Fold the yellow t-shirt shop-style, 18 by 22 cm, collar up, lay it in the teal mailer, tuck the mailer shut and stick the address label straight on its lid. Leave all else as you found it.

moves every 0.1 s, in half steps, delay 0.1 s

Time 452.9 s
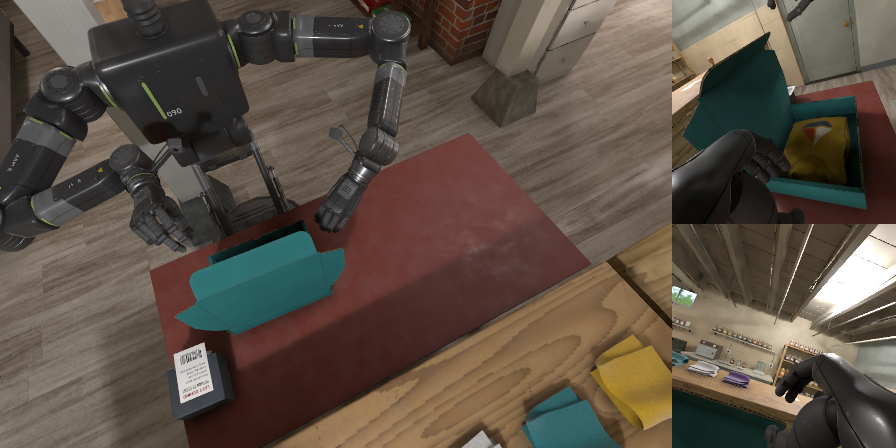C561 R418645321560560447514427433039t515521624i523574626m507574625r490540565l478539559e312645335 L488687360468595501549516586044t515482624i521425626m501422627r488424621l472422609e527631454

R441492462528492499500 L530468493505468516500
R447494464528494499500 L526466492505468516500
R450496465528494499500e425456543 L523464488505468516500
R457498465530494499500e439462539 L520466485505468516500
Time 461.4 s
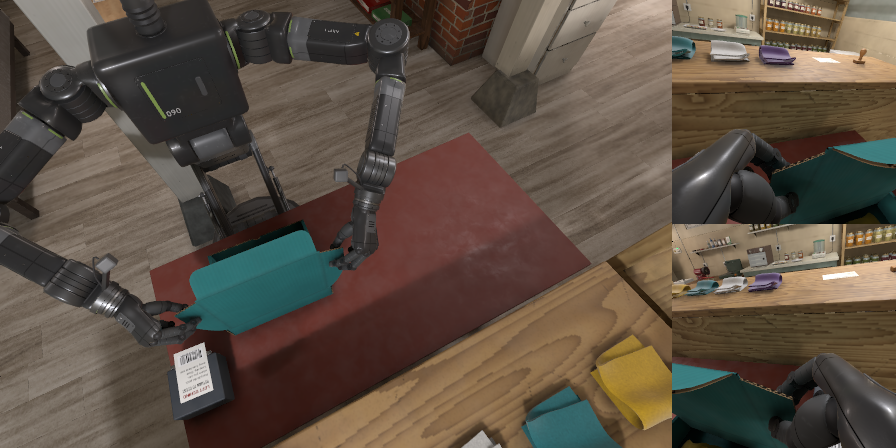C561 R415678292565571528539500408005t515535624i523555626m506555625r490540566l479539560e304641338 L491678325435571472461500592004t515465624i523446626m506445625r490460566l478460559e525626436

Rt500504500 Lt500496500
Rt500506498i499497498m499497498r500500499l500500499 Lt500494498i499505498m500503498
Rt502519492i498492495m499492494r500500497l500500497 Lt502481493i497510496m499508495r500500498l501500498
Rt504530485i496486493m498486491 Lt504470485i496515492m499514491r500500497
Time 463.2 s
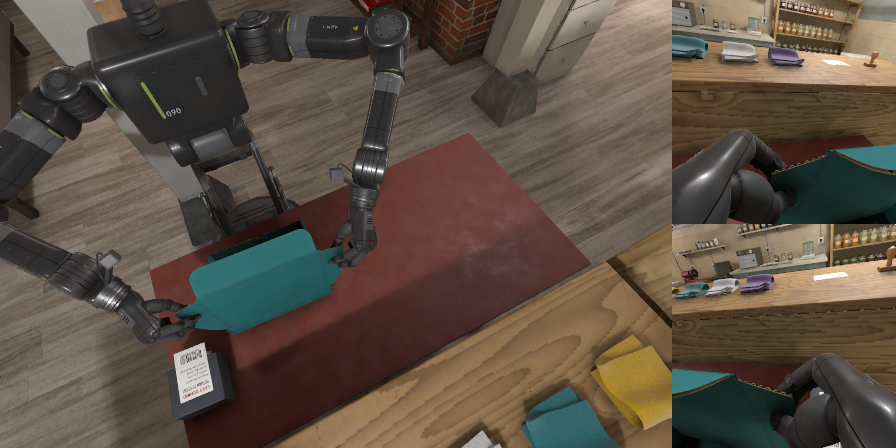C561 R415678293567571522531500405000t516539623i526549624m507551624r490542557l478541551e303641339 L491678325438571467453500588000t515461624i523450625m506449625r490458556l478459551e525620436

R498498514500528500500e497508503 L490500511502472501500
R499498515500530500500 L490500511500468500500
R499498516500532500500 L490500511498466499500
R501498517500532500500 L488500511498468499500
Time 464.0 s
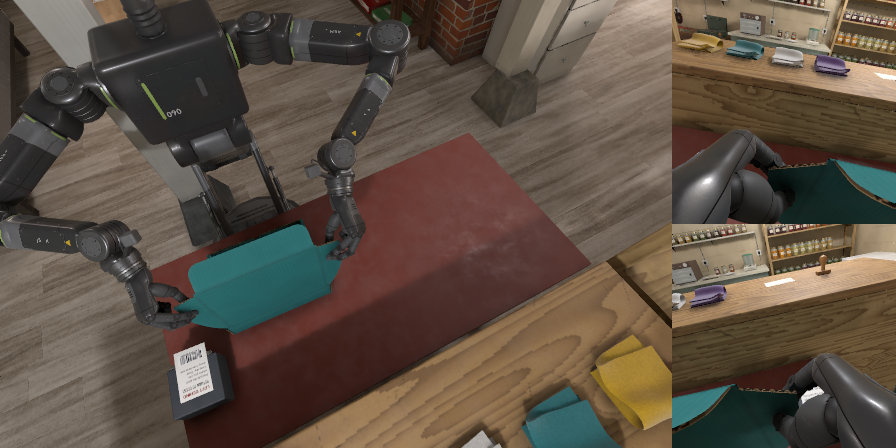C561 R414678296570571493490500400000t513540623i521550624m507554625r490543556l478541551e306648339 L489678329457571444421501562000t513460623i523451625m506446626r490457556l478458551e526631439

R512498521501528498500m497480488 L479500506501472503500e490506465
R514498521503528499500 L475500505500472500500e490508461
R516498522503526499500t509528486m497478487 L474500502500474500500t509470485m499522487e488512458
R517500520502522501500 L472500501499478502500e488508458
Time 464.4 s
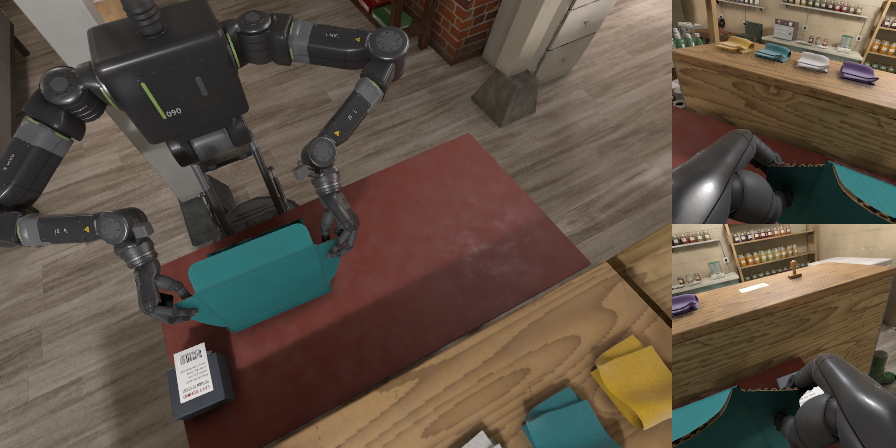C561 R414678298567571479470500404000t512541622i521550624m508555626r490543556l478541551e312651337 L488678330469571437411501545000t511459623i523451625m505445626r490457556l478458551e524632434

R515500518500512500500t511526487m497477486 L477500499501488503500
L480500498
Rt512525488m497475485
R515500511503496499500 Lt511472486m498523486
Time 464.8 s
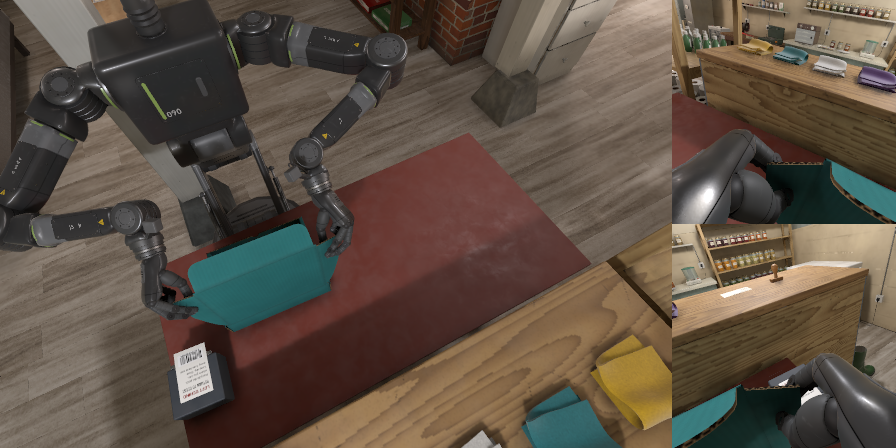C561 R414678299565571472462499408000t511542622i521550625m506556626r490543556l478541551e315652336 L487678330475571434407501537000t512458623i523451625m506445626r490457556l478458551e524632432

hold
hold
R515500513503502499500 L478500497499496502500
R515500513503510499500t513525488m497475484 L473500498499488502500
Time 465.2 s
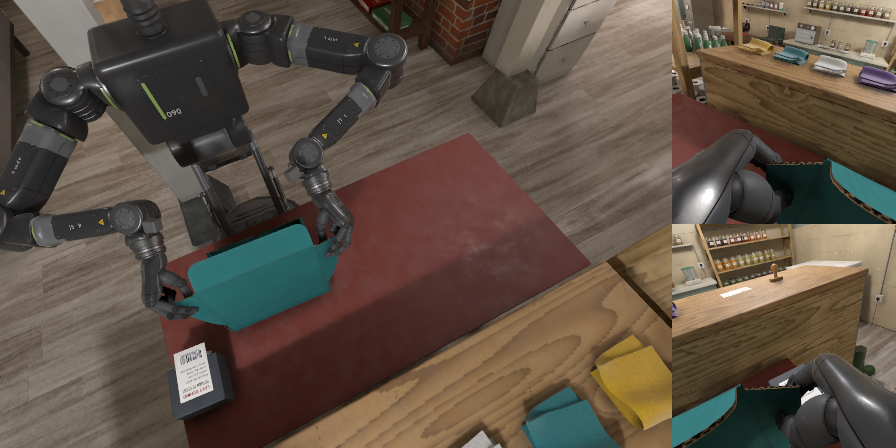C561 R414678299565571472462499408000t511542622i521550625m507556627r490543556l478541551e315652336 L487678330475571434407501536000t512459623i523450625m506445626r490457556l478458551e524632431

R516500516503514499500 L471500499500484500500
R517500518503516499500t514525488m497474483 L471500499500484500500t507471485m498520489
R518500523501516498500t508526486m497480489 L470500501501484503500
R517500525500516500500e545508490 L470500501501484503500
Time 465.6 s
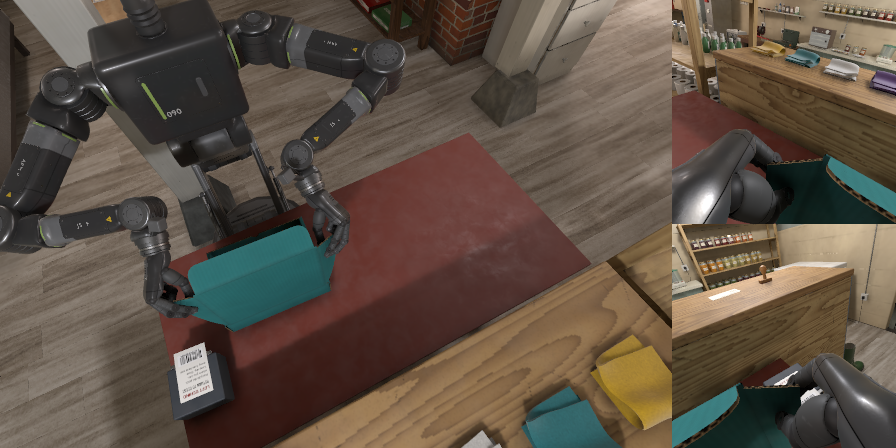C561 R414678299561571465451500413000t512543622i522551625m507556626r490543556l478541551e321654335 L486678330484571431403501525000t512458623i524449626m507445626r490457556l478458551e521633426

R520500523502514501500 L470500503501484503500
R520500521503514499500 L470500501500486500500
R520502521503516499500 L471500499500486500500
R520502521503516499500 L471500499499486502500
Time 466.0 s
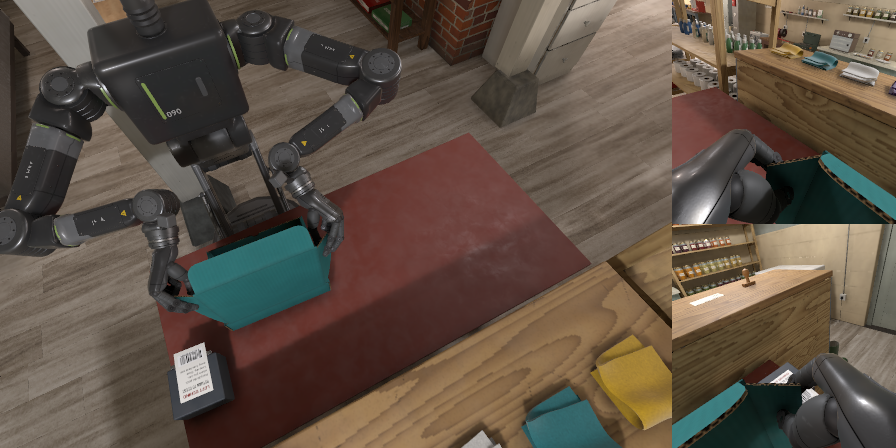C561 R415678302557571458441500420000t511545621i522553625m509557627r490543556l478541551e327656333 L484678331492571430401501512000t513457622i524447626m508445626r490457556l478458551e519635419

R521500519502514501500 L471500499501484503500
R521500519502514501500 L472500497501486503500i494522490m497518490
R521500519500510500500 L472500497502490501500e477500461
R522502518501506498500 L472500497502494501500
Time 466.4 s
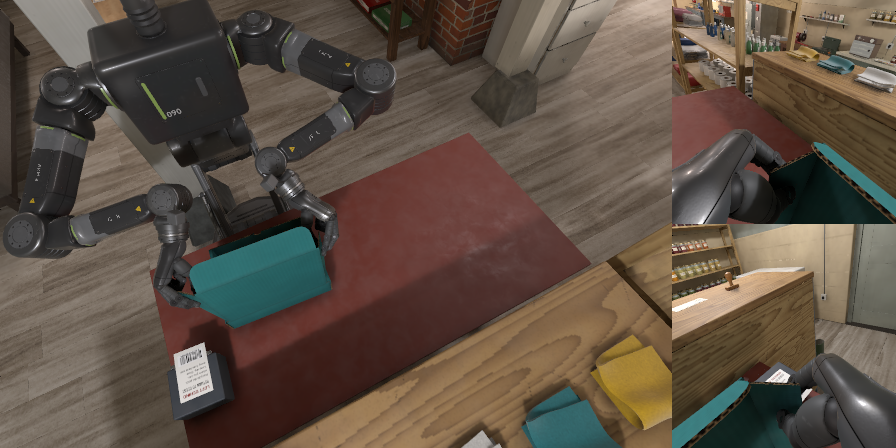C561 R416678303551571451431499428000t511545621i522553626m509557627r490543556l478541551e335658333 L482678332501570429400501499000t515458623i525445627m507446626r490457556l478458551e515636413

R522502516 L473500498
R520500515502498501500t507524488i497480491m496480489 L474500496
L476500496t502471484m498516491
L480500496501506503500
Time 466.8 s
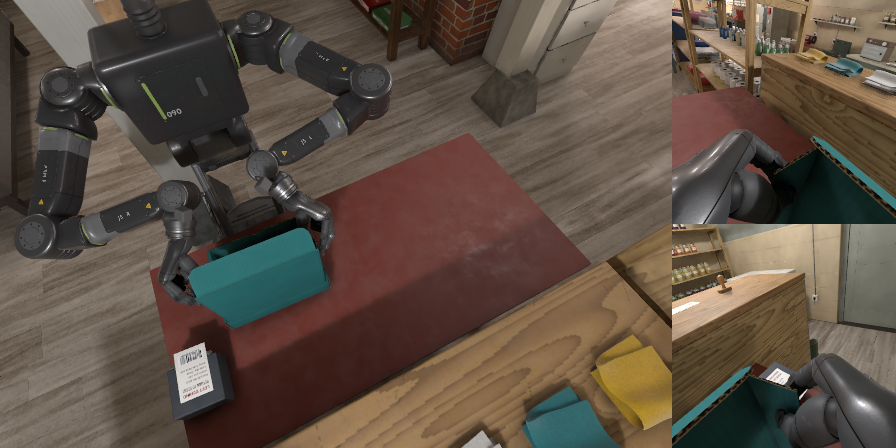C561 R418678305549570448428499430000t513543622i523556627m507555626r490543556l478541551e338658333 L481678332504571429400501495000t516458623i525444627m506447626r490457556l478458551e514636411

R512502508t504526486i495477489m498483491 L482500496
Lt501471484i492525488m497515492
Rt502527485m498485492
hold
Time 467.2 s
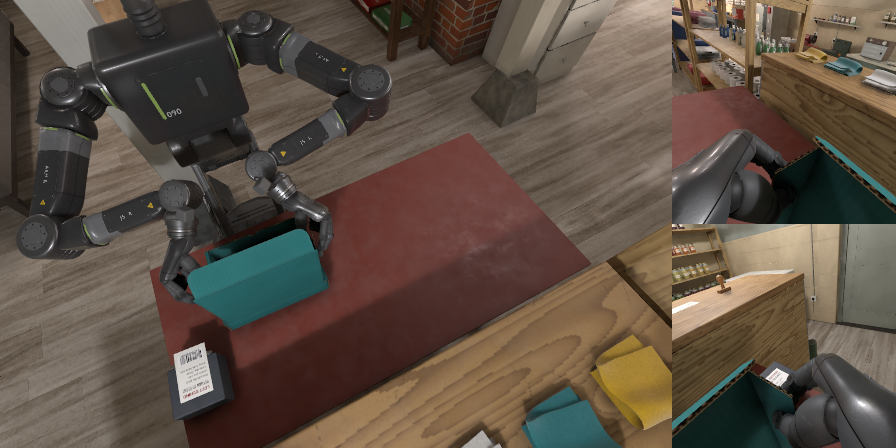C561 R418678304549570448428499431000t515542622i525556627m509554626r490543556l478541551e338659333 L480678331504571429400501495000t516458623i526445627m507447626r490457556l478458551e514636411

R513500511t501528485m495486493 L482500496t501471484i493524489m501515491
R517500512 L478500495
R521500513 L475500494
R523500514t501527485i494477489m502485491 L475500492t499471485i493526488m499514493
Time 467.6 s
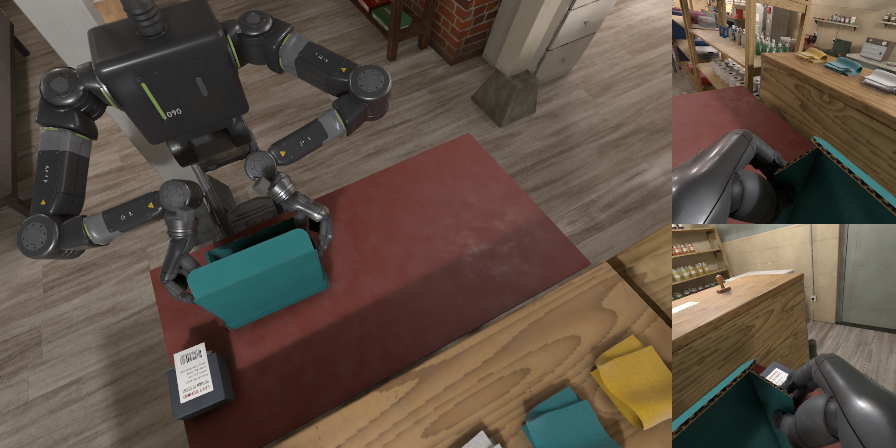C561 R418678305549570448428499431000t515543622i525557627m502553626r490543556l478541551e339659333 L480678331504571429400501495000t516458623i524444627m507447626r490457556l478458551e513636410

R523500514 L473500491
R523500514t504527486i494477490m503484490 L473500493t503471484i494524489m497518489
R523500514e513494498 L473500493
hold
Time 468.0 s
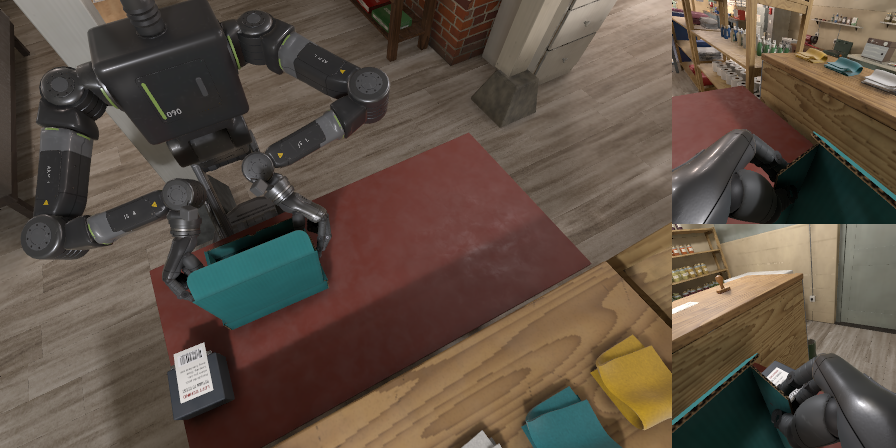C561 R419678305548570448427499432000t519542623i528559627m504553625r490543556l478541551e341659333 L479678331505571429400501494000t518458623i525442628m508446626r490457556l478458551e512637409

L475500494
hold
L475500494
hold
hold
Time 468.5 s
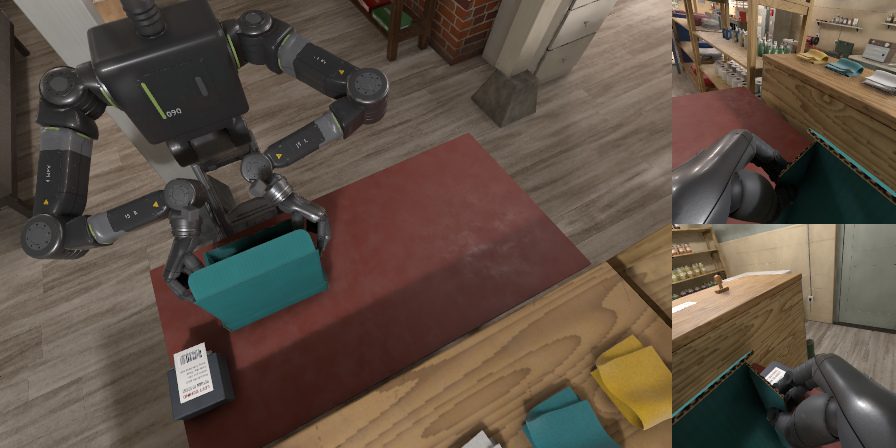C561 R419678305547571447426499432000t522542623i531558627m507553626r490543556l478541551e341658333 L479678331506571429400502493000t518458623i525442628m508446626r490457556l478458551e512637408

R510500508503484499500t498515494i493489497m498491496 L484500497501514504500t500485493i497514495m498510495
R499500502503480499500t500499500i500499500m500499500 L494500500501518504500t499500500i500501500m500501500
R490498497503478499500i501501500m500501500 L503498503501518503500t500501500i500499500m500499500
R484496492501480498500t500498500i502500499m501502499 L510498508501518503500t500502500i499498500m501498500
R482498492500472500500t500498500i500501499m500502499 L516500508502526501500t500502500i499499499m500498499
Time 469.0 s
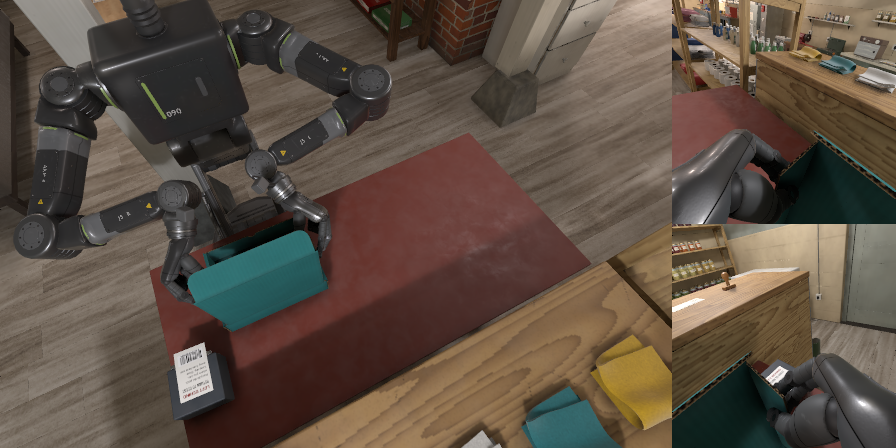C561 R418678304552571452432500426002t522540623i531560627m507555626r490543556l478541551e334657333 L479678331500571429400501501002t518459623i525439628m508444627r490457556l478458551e515636413

R482500492500464500500t500497500i500502499m500502499 L516500508502536501500t500503500i499498499m500498499e539482567
R485498495502458501500t497490501i499509499m500509499r500499504l500499503 L515498507500542500500t499509501i499492499m500492499r500502503l500501503
R487496496500456500500t496485501i496511499m500516499e418472513 L512494508500544500500t498515501i500489499m500486498r500503504
R487494496500456500500t495481501i495513499m500521498r500498507l501498506e421468516 L514494509500542500500t498519501i500488499m499482498r500501505l501502506
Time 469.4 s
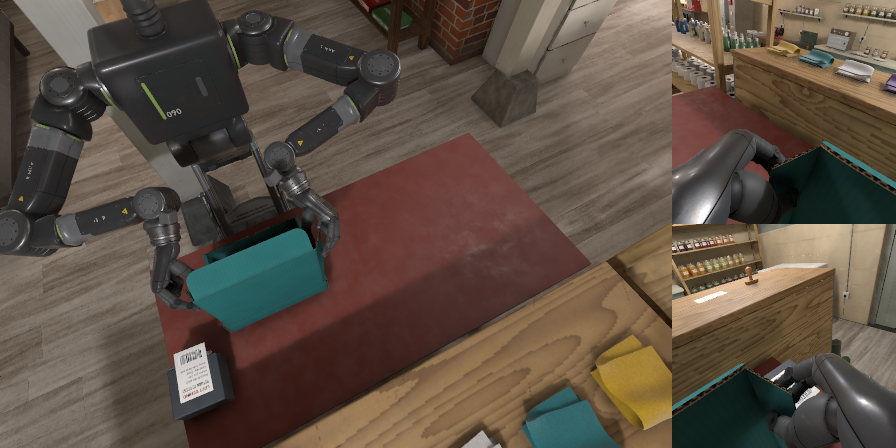C561 R415678303562571465451500413014t521535624i530565626m507562625r490542557l478541552e319654335 L482678332484571431403500523013t518465624i524435627m508438626r490458558l478459552e522633426

R483496494500456500500t496487501i496508500m499513500l500499504 L516494509500542500500t498514500m498488499r500501503
R480496496500458500500t497493500i497504500m499504500r500500504l500500502 L516496509499542502500t499507500i500496499m499495501r500500502l500500503
R478496495500458500500m499498501r500500502l500500502 L517496512500544500500r500500502l500500502
R478494497500458500500i498500500r500500502 L517494514500542500500m500501501r500500502l500500502
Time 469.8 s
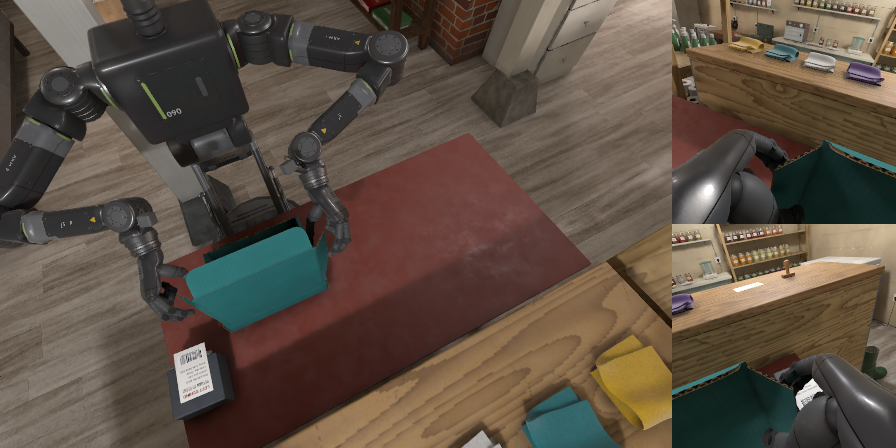C561 R413678303569571484477500403042t516519624i525575626m506577625r490541563l478540556e305649339 L484678334465571439413500549041t515481624i524425626m506424625r490460562l478460557e526631439

R476492496500458500500 L518492516500542500500m500501500r500500502
R473492500500458500500r500500502l501500502 L517492518499542502500r500500502e505474548
R473492500501458498500r500499501 L517492518499542502500r500500502l501500501
R477494499501460498500 L515494518500540500500r500500502
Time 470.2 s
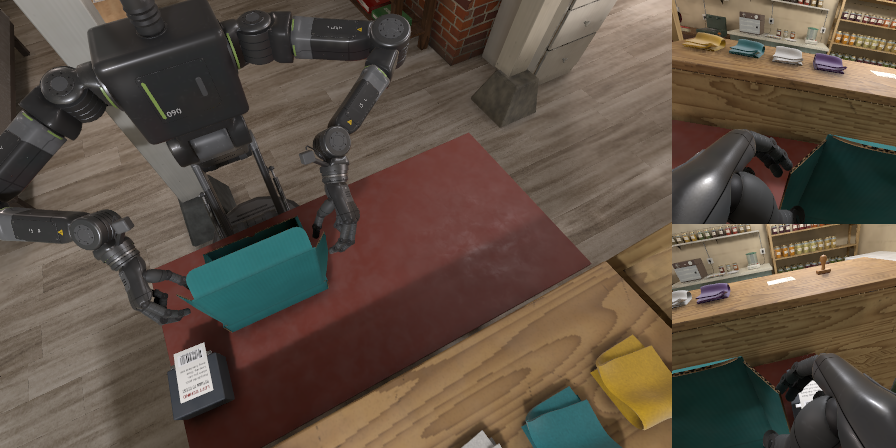C561 R408677303570571503505500400041t516519624i524575626m506575625r490541565l479539559e295643344 L487677337450571451430500572041t515481624i524425625m506425625r490460564l478461559e527627449

R480494498501462498500 L515494513500538500500
R484496497500466500500 L514494509500534500500
R487494496500472500500e493474502 L513494504500528500500
R493496496500482500500 L508496502500518500500
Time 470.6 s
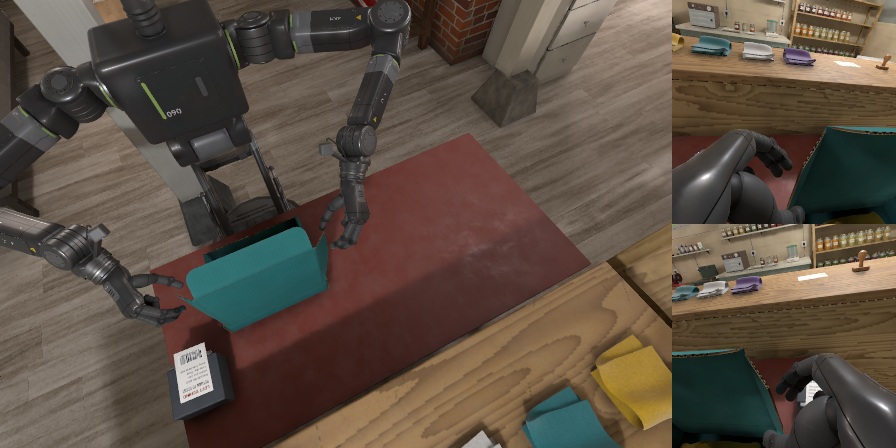C561 R405676303568571520529500404041t516519624i524575626m506575625r490540566l479539559e292638346 L489676340439571464449500586041t515481624i524425625m506425625r490460566l479461560e527620451

R496496499
L497498503500502500500
hold
hold
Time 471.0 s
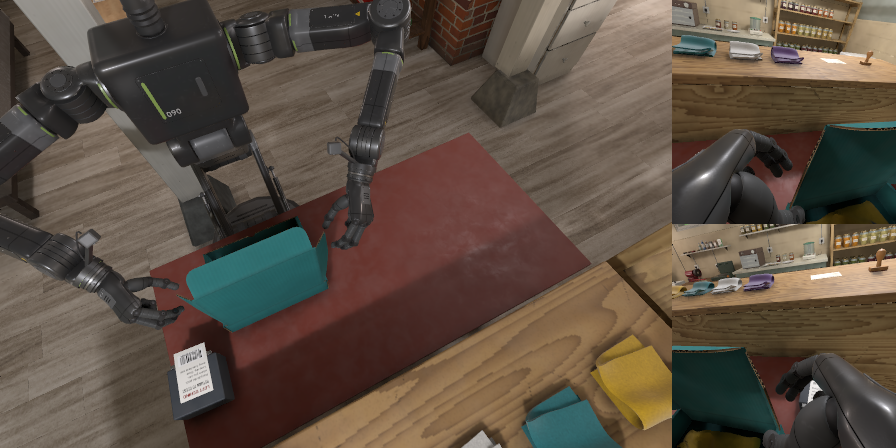C561 R404676303566571524534500406041t516519624i524575626m506575625r490540566l479539559e292637346 L490676340437571468454500589041t515481624i524425625m506425625r490460566l479461560e527619450

L499498502
R499498504 L492498504
R499498508500498500500 L482498511500498500500
R500498513 L474498515500496500500
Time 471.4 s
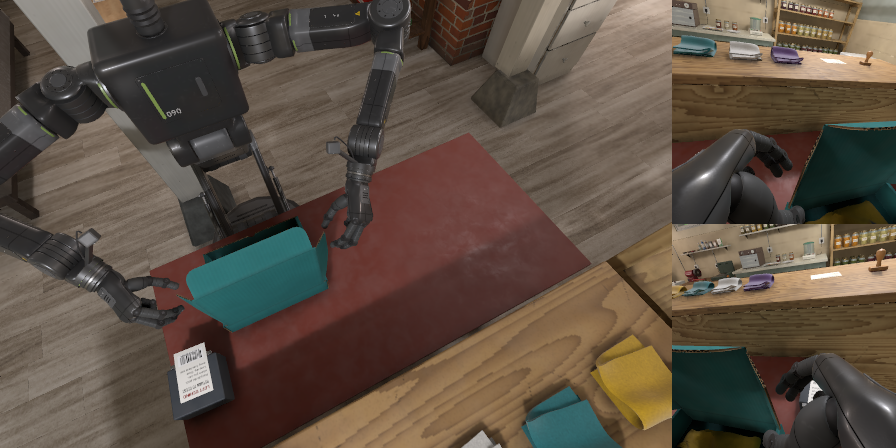C561 R404676303566571524534500406041t516519624i524575626m506575625r490540566l479539559e292637346 L489676340437571468454500589041t515481624i524425625m506425625r490460566l479461560e527619450

R501498517 L477498513
R502500520 L479500512
R503500522 L481502513
R504502527500498500500 L478502516
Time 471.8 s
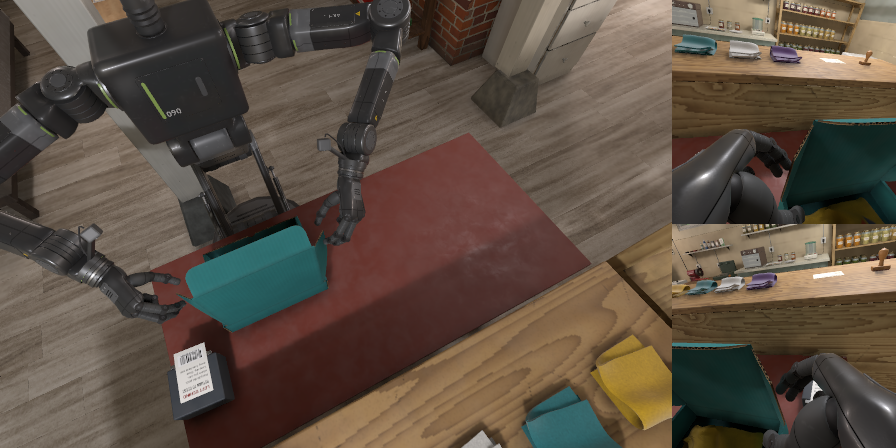C561 R405676306566571525535500406041t516519624i524575626m506575625r490540566l479539559e291637347 L484676343438571466452500588041t515481624i524425625m506425625r490460566l479461560e527621452

R503502530i500499500 L475502517
R504502533 L471504518i500501500
R506504533 L469504517
R508504532 L470504515
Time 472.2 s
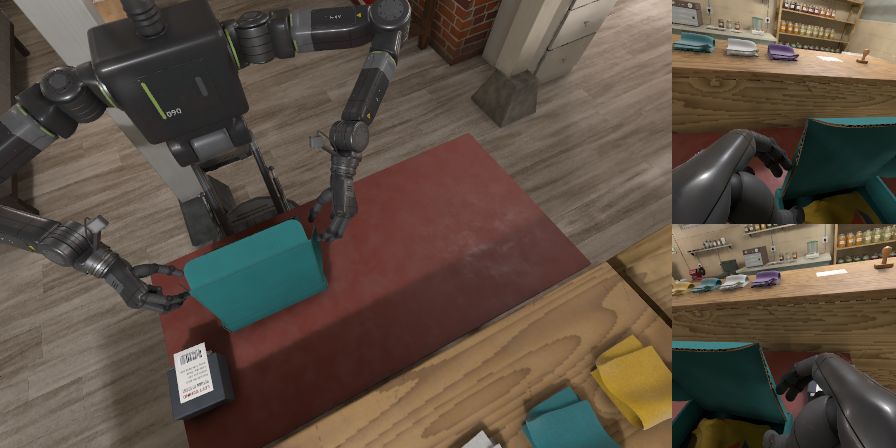C561 R405677312566571525535500406041t516519624i523575626m506575625r490540566l479539559e290638348 L480677346438571466452500588041t515481624i523425625m506425625r490460566l479461560e527623454

R511506531 L470506513
R511506531 L469508511
R512508529 L472508510
R510508527 L474508508
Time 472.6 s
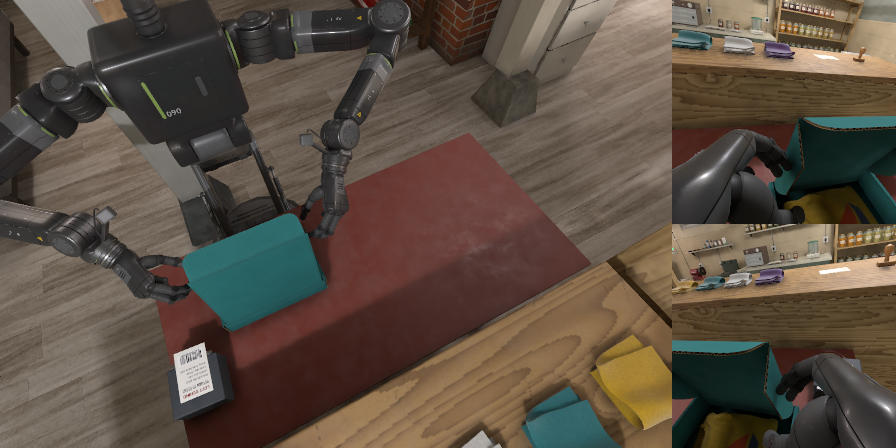C561 R407678317566571525535500406041t516519624i523574626m506575625r490540566l479539559e290639348 L475678348438571466452500588040t515481624i523425625m506425625r490460566l479461560e527625454

R511508525i501500499 L476506509
R508508521 L479506508
R505506518 L482506509
R504504514 L487506508i501501500
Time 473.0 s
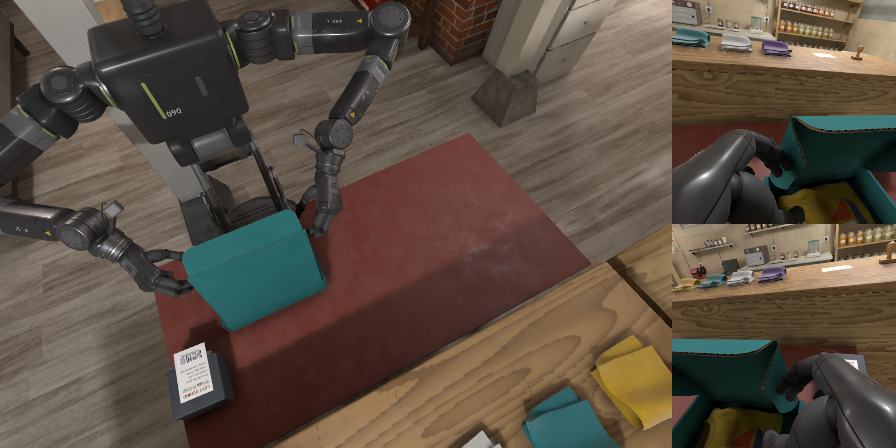C561 R408679321566571525535500406041t516519624i523575625m506575625r490540566l479539559e290641348 L471680350438571466452500588040t515481624i523425625m506425625r490460566l479461560e527627454

R501502509i501499501
hold
Li500499500
Ri499500500
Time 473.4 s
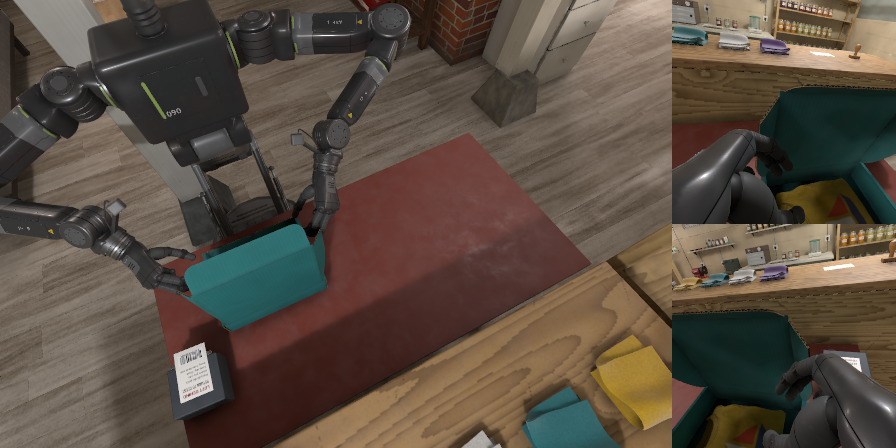C561 R408680322566571525536500407041t516519624i524574625m506575625r490540566l479539559e290641348 L470680350438571466452500588040t515481624i524426625m506425625r490460566l479461560e527628454

hold
hold
R500498500
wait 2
R485498493500502500500 L515498507
R473498485 L529496514500498500500
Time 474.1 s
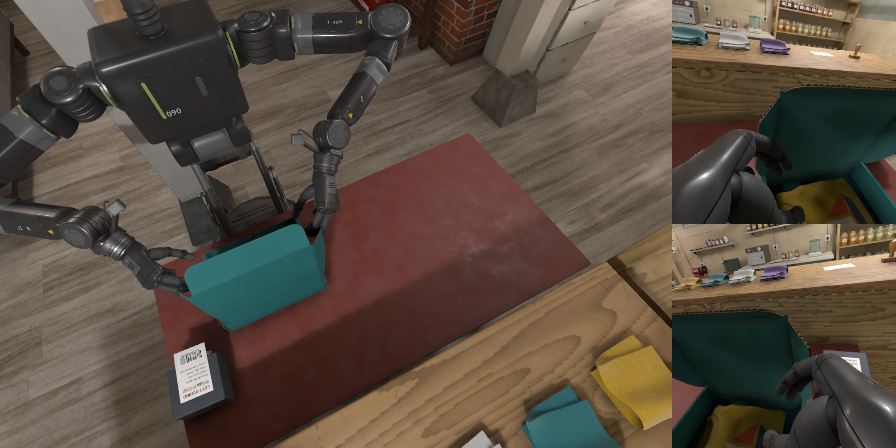C561 R408680321566571525535501406041t516519624i523574625m506575625r490540566l479539559e290641348 L471680351438571467452500588041t515481624i524425625m506425625r490460566l479461560e527628455

R463496479500504500500 L539494517500496500500
R464494482500504500500 L537494516
R466494481500504500500 L536494512500496500500
R471492480500504500500 L534492505
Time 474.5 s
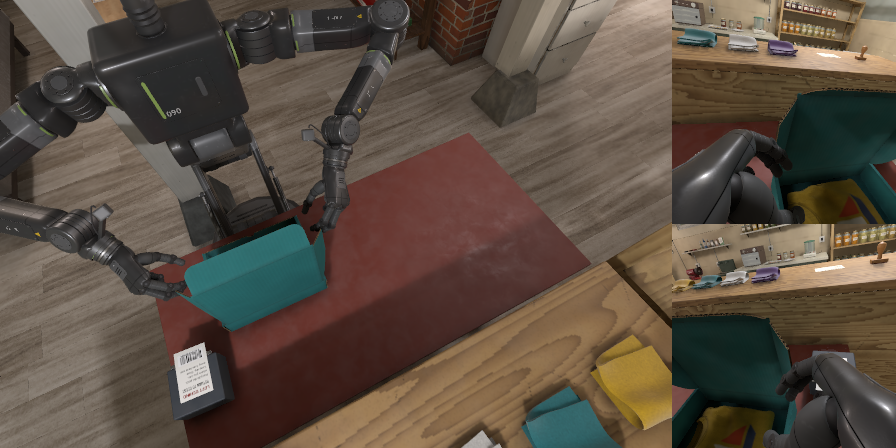C561 R401679317567571523533500406041t516519624i523574625m506575625r490540566l479539559e285638352 L478679353439571465450500587041t515481624i524425625m506425625r490460566l479461560e527627461

R481492475500506500500 L531490495500494500500
R489490469500508500500 L528490484500494500500e502488494
R499488460500508500500 L528488473500492500500
R504486455500508500500 L526488464500492500500
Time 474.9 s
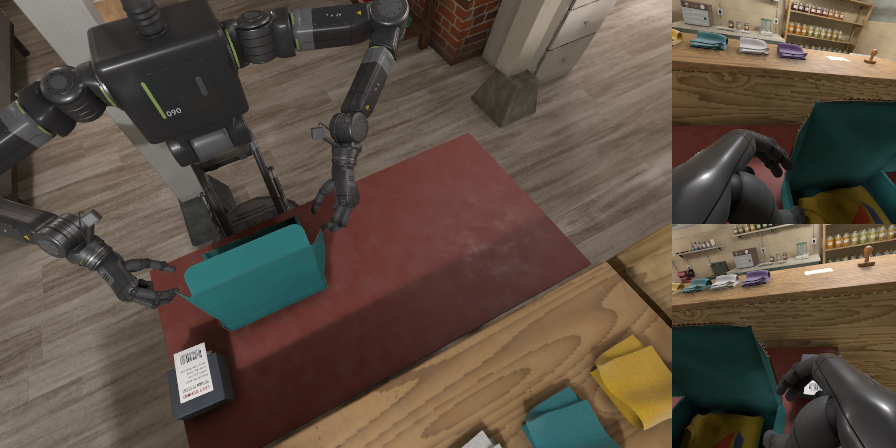C561 R398678313568571521529500404041t516519624i523574625m506575625r490540566l479539559e284637353 L483678352440571463448500585041t515481624i524425625m506425625r490460566l479461560e527626462

R509488459500508500500 L522490465500490500500
R516492470500508500500 L513492466500492500500
R525494483500508500500e524502478 L499492470500492500500
R530494493498508499500 L488492473498494499500
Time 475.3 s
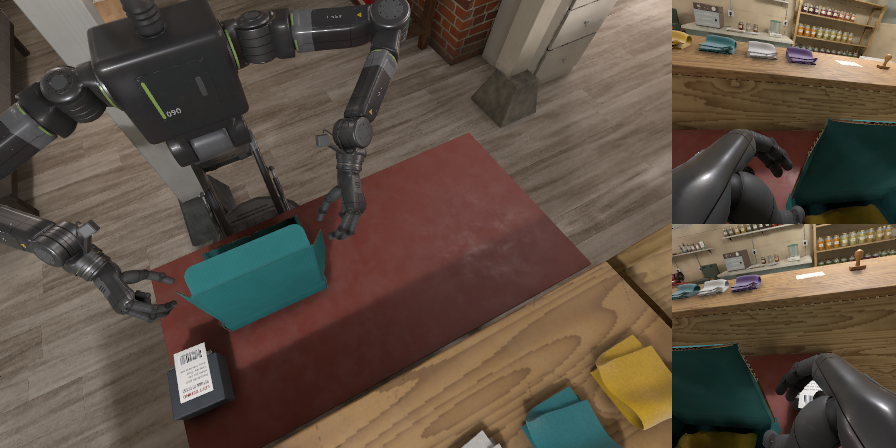C561 R401676305569571517524501403041t516519624i523574625m506575625r490540566l479539559e289638349 L487676344442571460443500582041t515481624i524425625m506425625r490460566l479461560e527624456

R525496502 L482496484500494500500
R515498511 L485498495
R506498513 L486498504
R503498516 L485498506
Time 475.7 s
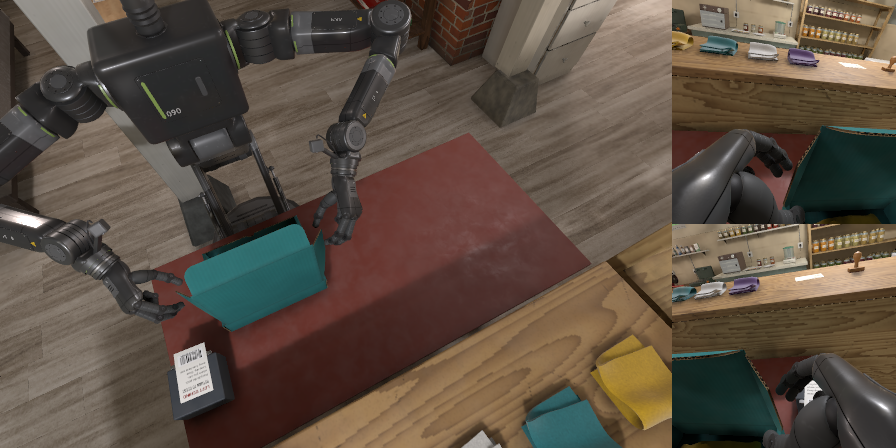C561 R405676306569571515522500402041t516519624i523574625m506575625r490540566l479539559e291639347 L484676342443571458440499580041t515481624i524425625m506425625r490460566l479461560e527625453

R506498515 L485498506
R508498513 L484498503
R511498512 L483498501
R511498512 L482498498
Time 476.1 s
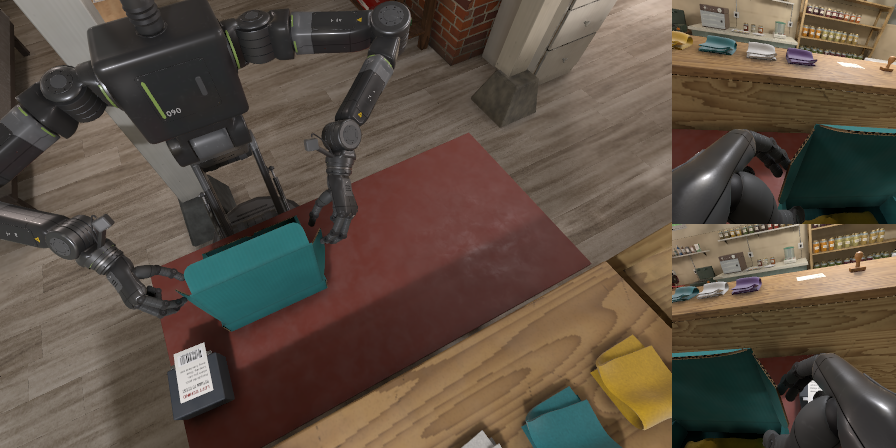C561 R406676308569571515522500402041t516519624i523574625m506575625r490540566l479539559e292640346 L482676342443571458440500580041t515481624i524425625m506425625r490460566l479461560e527626452

R512500514 L482500498
R515498513 L480498498i500501500
R515498513i501500500 L480498498
R515498511 L480498498
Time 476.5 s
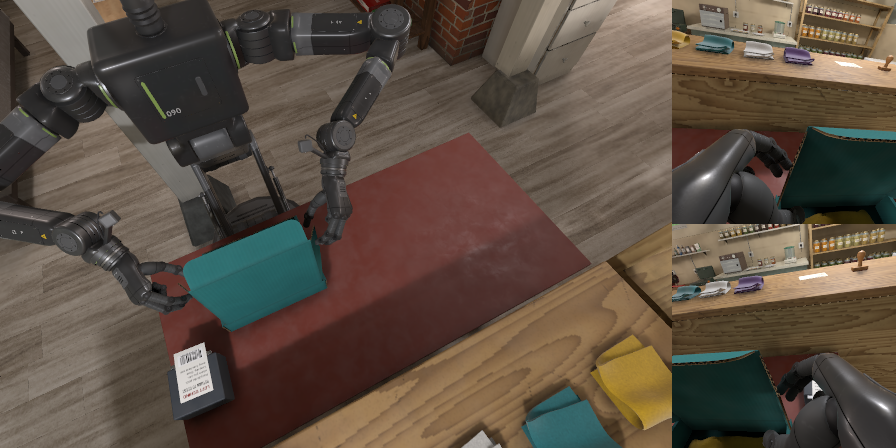C561 R409676310569571515521500402041t516519624i523575625m506575625r490540566l479539559e293641345 L478676342443571458440500580041t515481624i523425625m506425625r490460566l479461560e527627450

R515498511 L482498496
R515498511 L482498496
R514498509 L484500497
R512498508i501499500 L486500498i501502500
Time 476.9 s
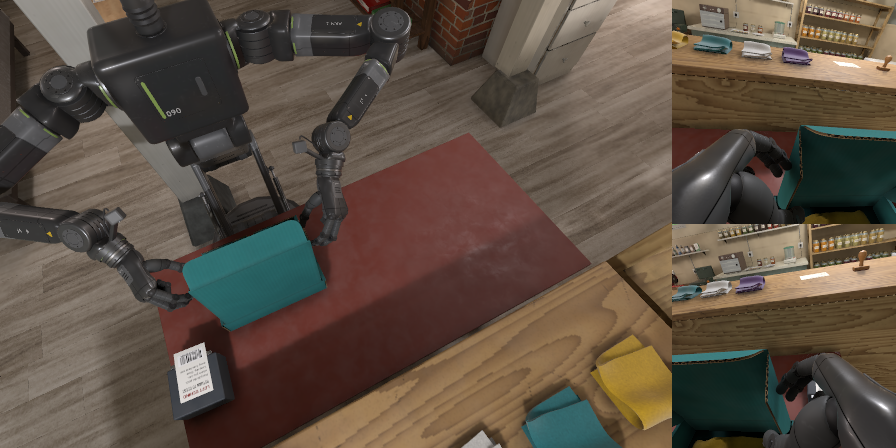C561 R410676311569571515521500402041t516519624i523575625m506575625r490540566l479539559e294641345 L476676341444571458440500580041t515481624i523424625m506425625r490460566l479461560e527627449

hold
hold
Li501503500
Ri502498500
hold
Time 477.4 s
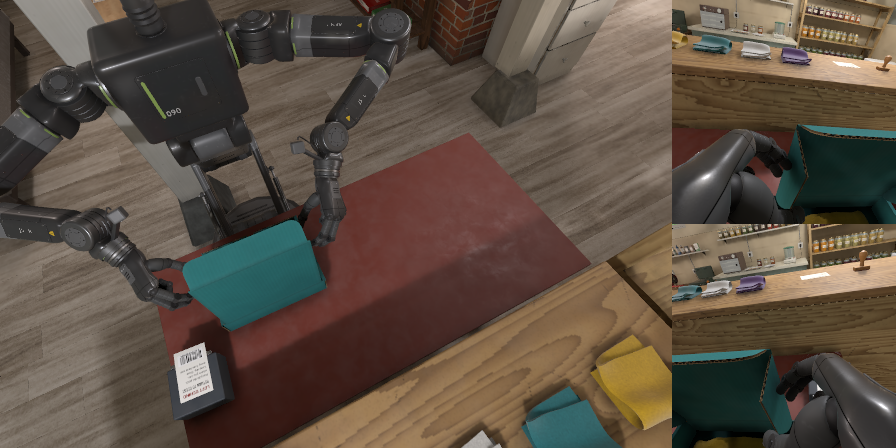C561 R411676311569571514521500402041t516519624i523575625m506575625r490540566l479539559e295642344 L476676341444571458440500580041t515481624i523424625m506425625r490460566l479461560e527627448

L494500500500504500500
R502500507500494500500 L493500502i501503500
R499502508500492500500 L494502506500506500500
R496504511500492500500 L494504513500508500500
